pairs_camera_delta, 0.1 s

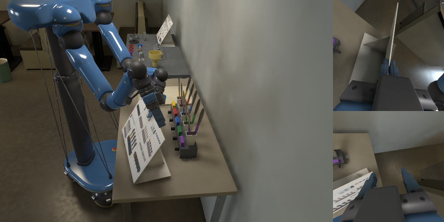R -21 43 945, 42 90 14, 2 15 -99, 71. L -75 23 1202, -21 95 -21, -81 -29 -52, 7. Base. Camera 992, 4 -81 -58

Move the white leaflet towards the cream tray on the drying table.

R: position x=+0 y=+0 z=+0 rotation rx=+0.0 ry=+0.0 rz=+0.1 | L: position x=+0 y=+5 z=+4 rotation rx=-0.1 ry=-0.2 rz=+0.3 grip=-7 | base forward=+0 left=+0 turn_left=+0.0
